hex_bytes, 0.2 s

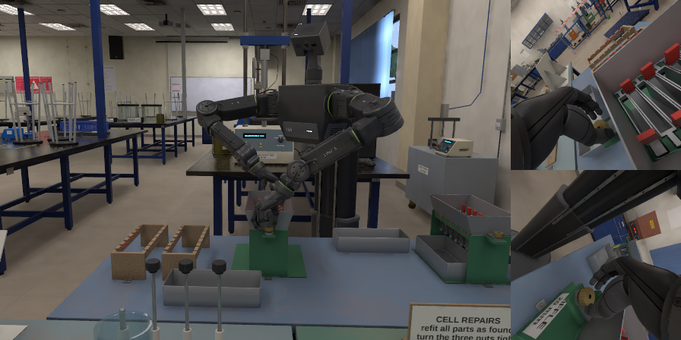R 67 379 1560, 6 94 -35, 98 0 18, 29, tips 7 16 105, 19 58 105, 5 58 106, -8 34 55, -18 33 50. L 34 381 1191, 0 100 0, 100 0 7, 28, tips 20 -17 105, 20 -58 105, 5 -58 105, -8 -34 55, -18 -33 50. Base. Camera 562, 0 17 99, 100 -1 0

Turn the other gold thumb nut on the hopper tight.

82B71E7FD800800800B1D8008008008008008008008008008008008008008008007EC8D07FE800800800B1C800800800800800800800800800800800800800800800800800800
